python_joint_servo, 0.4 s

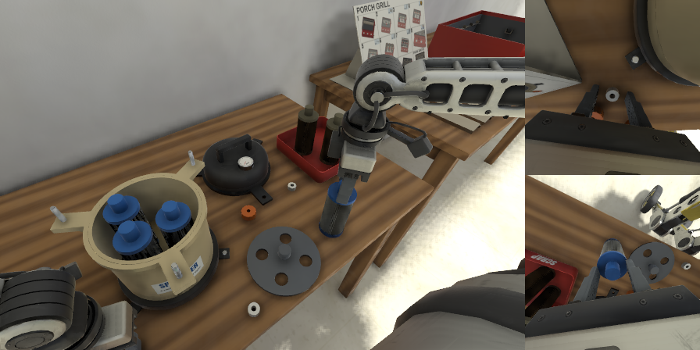R joints 98 83 -106 125 -94 82 -3, 331 -341 140, 0 0 -100, -70 72 0, 48. L joints 91 32 -127 122 69 -59 85, 305 123 14, 0 0 -100, -18 -98 0, 48. Torso joints 371. Base. Camera 111 -39 507, 62 -34 -70, -48 -88 0
right.servo_j([1.709, 1.455, -1.854, 2.174, -1.637, 1.440, -0.049])
right.gripper.move(0.048)
left.servo_j([1.586, 0.554, -2.223, 2.130, 1.207, -1.033, 1.488])
left.gripper.move(0.048)
torso.move(0.371)
base.move(0.000, 0.000, 0.000)

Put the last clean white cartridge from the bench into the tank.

right.servo_j([1.708, 1.455, -1.854, 2.174, -1.637, 1.440, -0.049])
right.gripper.move(0.000)
